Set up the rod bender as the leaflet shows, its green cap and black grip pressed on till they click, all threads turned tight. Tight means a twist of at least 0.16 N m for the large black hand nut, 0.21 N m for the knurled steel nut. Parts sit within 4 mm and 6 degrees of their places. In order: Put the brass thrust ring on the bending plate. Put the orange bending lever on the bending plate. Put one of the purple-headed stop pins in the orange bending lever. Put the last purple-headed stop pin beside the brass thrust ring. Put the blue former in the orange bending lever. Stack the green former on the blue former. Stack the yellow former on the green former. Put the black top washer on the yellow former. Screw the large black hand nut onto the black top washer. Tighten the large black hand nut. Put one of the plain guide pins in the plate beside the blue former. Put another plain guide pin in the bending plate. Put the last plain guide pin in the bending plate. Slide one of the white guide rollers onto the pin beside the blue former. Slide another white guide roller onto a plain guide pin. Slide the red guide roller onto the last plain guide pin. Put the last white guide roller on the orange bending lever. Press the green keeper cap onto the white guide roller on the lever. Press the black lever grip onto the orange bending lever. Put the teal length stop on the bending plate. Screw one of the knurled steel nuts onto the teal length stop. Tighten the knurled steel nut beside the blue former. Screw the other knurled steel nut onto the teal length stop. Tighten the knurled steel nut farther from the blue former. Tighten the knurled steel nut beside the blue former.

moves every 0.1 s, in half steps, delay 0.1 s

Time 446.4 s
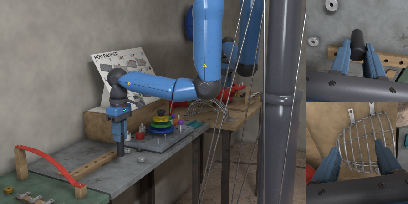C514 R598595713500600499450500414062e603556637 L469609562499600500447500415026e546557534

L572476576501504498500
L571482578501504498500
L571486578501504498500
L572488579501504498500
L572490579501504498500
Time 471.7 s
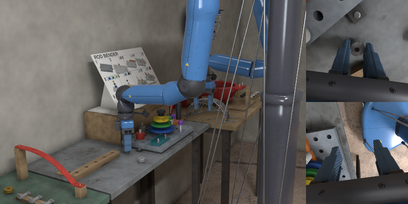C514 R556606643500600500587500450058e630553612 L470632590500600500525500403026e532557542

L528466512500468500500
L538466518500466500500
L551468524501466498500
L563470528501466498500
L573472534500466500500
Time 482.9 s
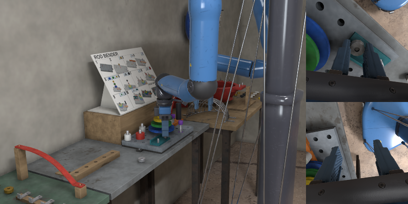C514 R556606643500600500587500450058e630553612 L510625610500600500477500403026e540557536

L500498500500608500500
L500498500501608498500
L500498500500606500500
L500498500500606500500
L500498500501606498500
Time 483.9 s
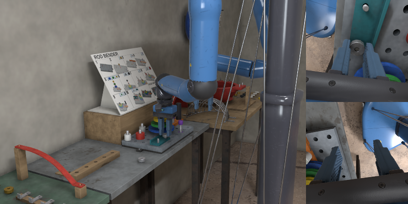C514 R556606643500600500587500450058e630553612 L510625610500600500425500566026e540557536

L500498500500606500500
L500498500500606500500
L500498500500606500500
L500498500500608500500
L500498500500606500500
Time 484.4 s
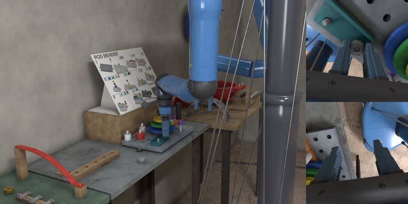C514 R556606643500600500587500450058e630553612 L510625610500600500518500598026e540557536

L500498500500606500500
L500498500500600500500
L500498500500562500500
hold
hold
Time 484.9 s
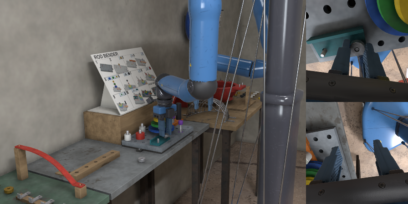C514 R556606643500600500587500450058e630553612 L510625610500600500582500557026e540557536

hold
L500498500500500500510
L500498500500500500508
hold
hold
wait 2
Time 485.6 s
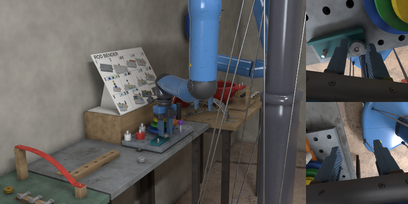C514 R556606643500600500587500450058e630553612 L510625610500600500582500557034e540557536

L500500500500476500500
L500500500500432500500
L500500500500404500500
L501500498500394500500
L501498498500394500500
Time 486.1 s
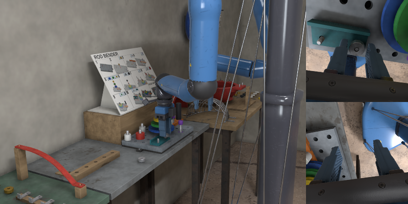C514 R556606643500600500587500450058e630553612 L510625610500600500531500595034e540557536

L500498500500394500500
L500500500500394500500
L500500500500394500500
L500500500500394500500
L500500500500394500500
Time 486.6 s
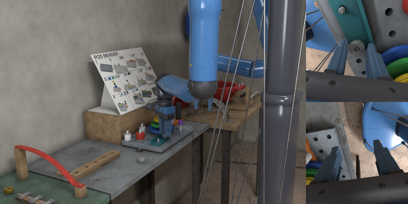C514 R556606643500600500587500450058e630553612 L510625610500600500435500576034e540557536

L500500500500392500500
L500500500500394500500
L500498500500394500500
L500498500500394500500
L500500500501394498500
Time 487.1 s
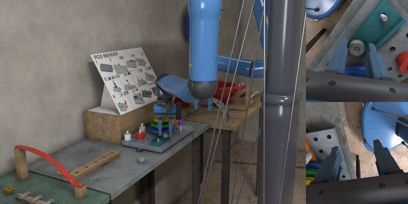C514 R556606643500600500587500450058e630553612 L510625610500600500401500483034e540557536

L500500500501394498500
L500500500498394499500
L500500500498394499500
L500500500500394500500
L500500500500392500500
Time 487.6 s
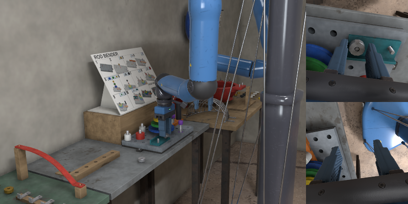C514 R556606643500600500587500450058e630553612 L510625610500600500464500407034e540557536

L500498500500394500500
L500498500500394500500
L501500498500392500500
L501500498500394500500
L500500500500394500500
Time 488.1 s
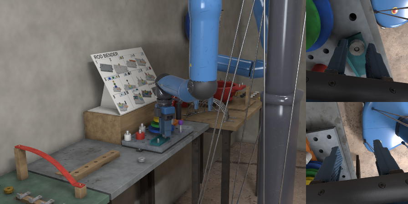C514 R556606643500600500587500450058e630553612 L510625610500600500561500421034e540557536

L500500500500394500500
L500498500500394500500
L500498500500394500500
L500500500500418500500
L500500500500462500500
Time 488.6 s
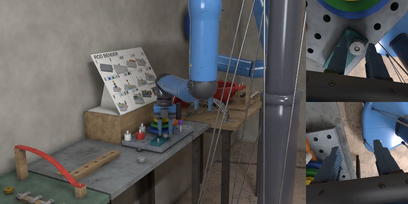C514 R556606643500600500587500450058e630553612 L510625610500600500600500504034e540557536

L500500500500490500500
hold
L500500500500500500466
hold
hold
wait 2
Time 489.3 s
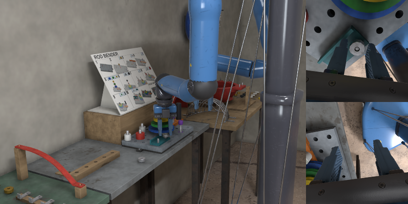C514 R556606643500600500587500450058e630553612 L510625610500600500600500508027e540557536

hold
L500498500500526500500
L500498500500570500500
L500498500500598500500
L500498500500604500500
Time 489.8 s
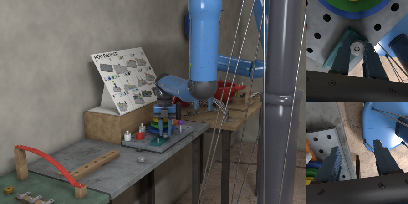C514 R556606643500600500587500450058e630553612 L510625610500600500596500473026e540557536

L500498500500606500500
L500498500500606500500
L502498501500606500500
L502498501500606500500
L502498501500606500500
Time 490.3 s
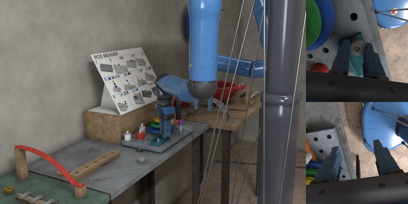C514 R556606643500600500587500450058e630553612 L510625610500600500528500404026e540557536

L500498500500608500500
L501498498500608500500
L501498498500606500500
L501498498501606498500
L501498498501606498500
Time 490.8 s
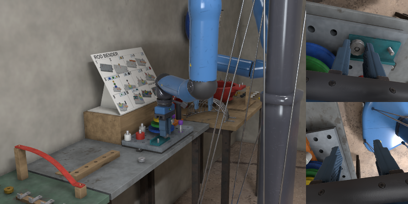C514 R556606643500600500587500450058e630553612 L510625610500600500432500427026e540557536

L501498498500608500500
L501498498500606500500
L501498498501606498500
L501498498501608498500
L501498498500606500500
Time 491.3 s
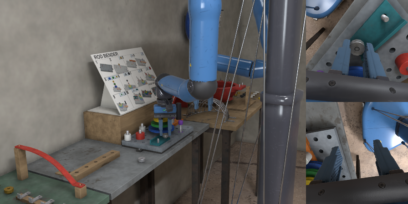C514 R556606643500600500587500450058e630553612 L510625610500600500402500521026e540557536

L501498498500606500500
L500498500500606500500
L498498499500606500500
L498498499500606500500
L498498499500608500500
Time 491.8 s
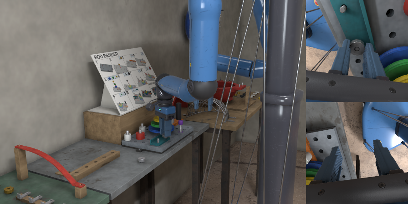C514 R556606643500600500587500450058e630553612 L510625610500600500467500594026e540557536

L500498500500608500500
L500498500500606500500
L500496500500606500500
L500496500500606500500
L500496500500582500500
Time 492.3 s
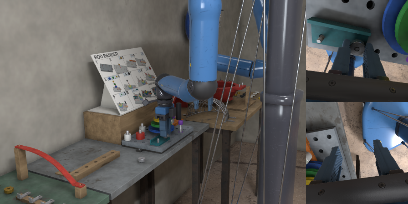C514 R556606643500600500587500450058e630553612 L510626610500600500564500577026e540557536

L500496500500540500500
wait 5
L499494502
hold
hold
L499494502500500500510
L499494502500500500508
hold
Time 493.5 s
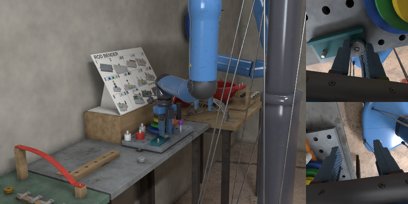C514 R556606643500600500587500450058e630553612 L510626610500600500583500556026e540557536

hold
hold
hold
L501500498500474500500
L501500498500432500500
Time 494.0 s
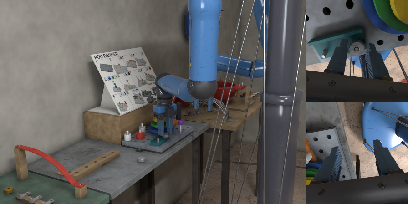C514 R556606643500600500587500450058e630553612 L510625610500600500581500559034e540557536

L501500498500404500500
L501500498500394500500
L500500500500394500500
L500500500500394500500
L500498500500394500500
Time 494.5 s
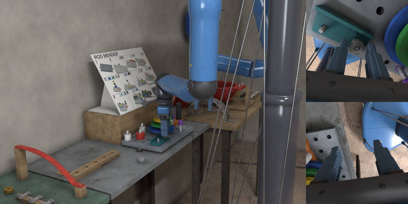C514 R556606643500600500587500450058e630553612 L510625610500600500501500600034e540557536

L500498500500392500500
L500500500500392500500
L500500500500394500500
L500500500500394500500
L500500500500394500500
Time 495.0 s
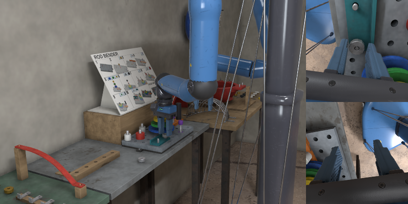C514 R556606643500600500587500450058e630553612 L510625610500600500415500552034e540557536

L500500500500394500500
L500500500501394498500
L500498500501394498500
L500498500498394499500
L500500500498394499500
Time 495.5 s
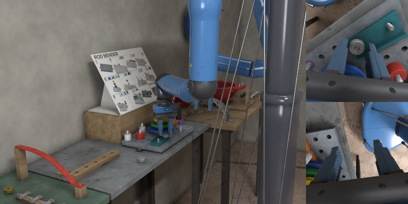C514 R556606643500600500587500450058e630553612 L510625610500600500411500454034e540557536

L500500500500394500500
L501500498500392500500
L500500500500392500500
L500500500500394500500
L500498500500394500500
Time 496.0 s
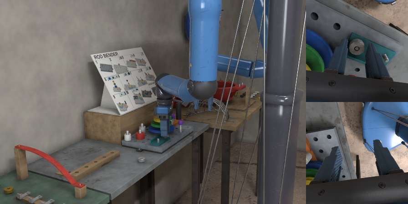C514 R556606643500600500587500450058e630553612 L510625610500600500494500400034e540557536

L500498500500394500500
L500500500500394500500
L500500500500394500500
L500500500500394500500
L500500500500392500500
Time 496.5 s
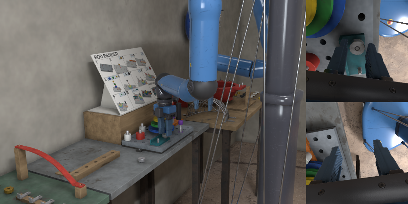C514 R556606643500600500587500450058e630553612 L510625610500600500582500443034e540557536

L500500500500392500500
L500498500500418500500
L500498500500462500500
hold
hold
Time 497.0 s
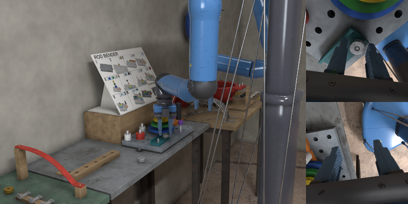C514 R556606643500600500587500450058e630553612 L510625610500600500600500508034e540557536

L500500500500502500466
hold
hold
hold
hold
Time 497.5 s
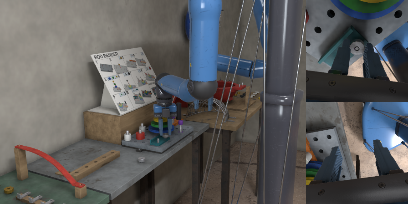C514 R556606643500600500587500450058e630553612 L510625610500600500600500508026e540557536

hold
L500500500500524500500
L500500500500566500500
L500500500500594500500
L500500500500602500500
L500500500502602501500
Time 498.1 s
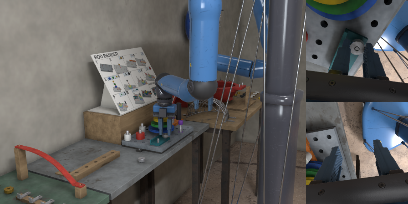C514 R556606643500600500587500450058e630553612 L510625610500600500590500456026e540557536

L500500500502602501500
L500500500500604500500
L500500500500604500500
L500498500502604501500
L500498500502604501500
